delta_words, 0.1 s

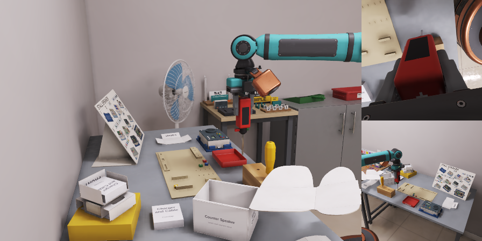R 213 263 1082, 0 100 1, 98 0 21, 42. Camera 515, -1 26 97, 100 4 0

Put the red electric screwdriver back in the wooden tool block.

R right 25 up 2 near 75 cw 1 close 10
